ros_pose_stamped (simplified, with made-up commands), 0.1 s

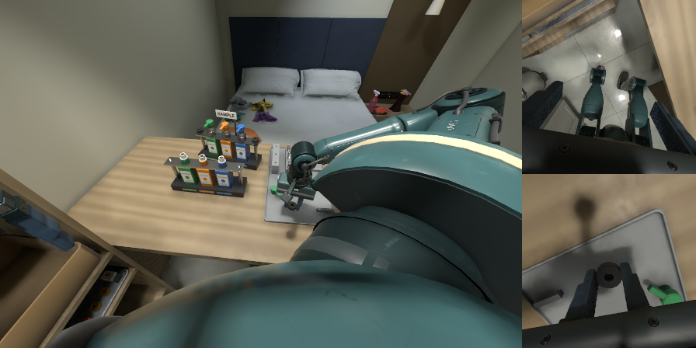R 254 -375 57, 0 1 -100, 88 47 1, 29. L 334 112 331, 0 0 -100, 0 -100 0, 110. Base. Head -45 45. Camera 87 -58 546, 50 -50 -71, -71 -71 0
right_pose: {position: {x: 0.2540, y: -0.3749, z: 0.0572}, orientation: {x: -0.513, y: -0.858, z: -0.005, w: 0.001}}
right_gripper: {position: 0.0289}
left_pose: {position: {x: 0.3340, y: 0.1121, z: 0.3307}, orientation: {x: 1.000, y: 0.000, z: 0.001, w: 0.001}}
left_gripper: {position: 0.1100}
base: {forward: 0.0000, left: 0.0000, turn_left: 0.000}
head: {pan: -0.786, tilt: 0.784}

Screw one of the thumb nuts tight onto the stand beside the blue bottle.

right_pose: {position: {x: 0.2901, y: -0.3671, z: 0.0902}, orientation: {x: -0.432, y: -0.902, z: -0.005, w: 0.001}}
right_gripper: {position: 0.0241}
left_pose: {position: {x: 0.3344, y: 0.1121, z: 0.3308}, orientation: {x: 1.000, y: 0.000, z: 0.001, w: 0.001}}
base: {forward: 0.0001, left: 0.0000, turn_left: 0.000}
head: {pan: -0.784, tilt: 0.784}
